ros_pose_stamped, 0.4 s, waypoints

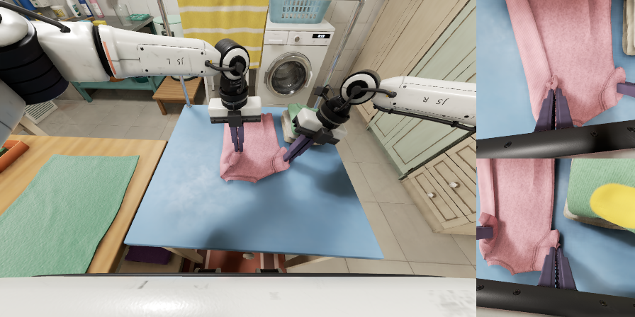R 470 -166 817, 1 34 -94, -4 -94 -34, 3. L 494 -2 842, 0 -7 -100, -3 -100 7, 4. Base. Head 0 52. Camera 145 0 1229, 61 0 -79, 0 -100 0
right_pose: {position: {x: 0.4703, y: -0.1656, z: 0.8167}, orientation: {x: -0.985, y: 0.020, z: -0.004, w: 0.173}}
right_gripper: {position: 0.0031}
left_pose: {position: {x: 0.4938, y: -0.0020, z: 0.8423}, orientation: {x: 0.999, y: -0.016, z: -0.001, w: 0.034}}
left_gripper: {position: 0.0037}
base: {forward: 0.0000, left: 0.0000, turn_left: 0.000}
head: {pan: 0.001, tilt: 0.909}

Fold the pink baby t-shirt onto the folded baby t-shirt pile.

right_pose: {position: {x: 0.4704, y: -0.1654, z: 0.8167}, orientation: {x: -0.985, y: 0.020, z: -0.004, w: 0.174}}
right_gripper: {position: 0.0000}
left_pose: {position: {x: 0.4935, y: -0.0072, z: 0.8303}, orientation: {x: 0.999, y: -0.024, z: 0.000, w: 0.037}}
left_gripper: {position: 0.0064}
